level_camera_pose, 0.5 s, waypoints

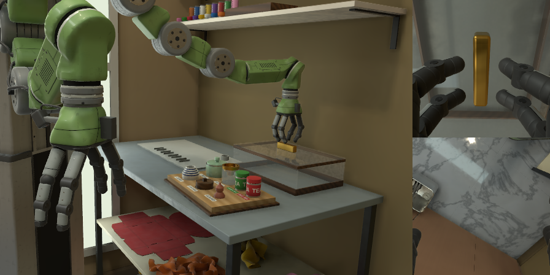R -179 219 577, 0 100 0, 33 0 94, 126, tips 18 -74 147, 18 74 147, -18 74 147, -18 -74 147. L 310 278 1447, 0 100 0, 85 0 52, 32, tips 18 24 147, 18 -24 147, -18 -24 147, -18 24 147. Base. Camera 429, 1 19 98, 100 -3 0
R455555394500600500533500594126t500500500i500500500m500500500r500500500 L578569612500600500585500552032t500500500i500500500m500500500r500500500 B500500500

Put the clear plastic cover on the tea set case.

L577576612500600500585500553033t500501500
